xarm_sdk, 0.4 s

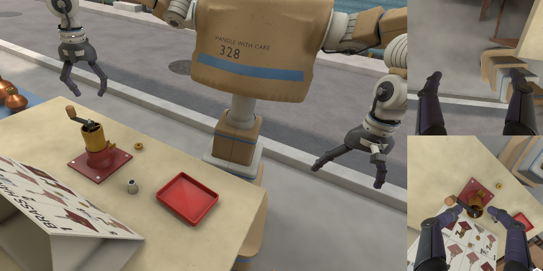R 371 -417 1035, 0 1 -100, -42 91 1, 47, tips 0 -32 146, 0 31 146. L 338 330 955, 0 0 -100, 0 -100 0, 126, tips 0 75 146, 0 -74 147. Base. Camera 842 93 1368, -76 -23 -61, -33 94 6
right.set_servo_cartesian([371.4, -417.1, 1035.2, 179.4, 0.1, -155.1])
right.set_gripper_position(316)
right.move_thumb(0.0, -32.0, 146.0)
right.move_index(0.0, 31.4, 146.4)
left.set_servo_cartesian([337.6, 329.6, 955.4, 180.0, 0.1, 0.0])
left.set_gripper_position(850)
left.move_thumb(0.0, 74.5, 146.0)
left.move_index(0.0, -74.0, 146.6)
base.move(0.0, 0.0, 0.0)

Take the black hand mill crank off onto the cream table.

right.set_servo_cartesian([403.4, -473.0, 1026.2, 180.0, 0.0, -188.5])
right.set_gripper_position(317)
right.move_thumb(0.0, -32.6, 146.0)
right.move_index(0.0, 31.9, 146.4)
left.set_servo_cartesian([338.0, 329.4, 955.4, 180.0, 0.1, 0.0])
base.move(0.0, 0.1, 0.0)
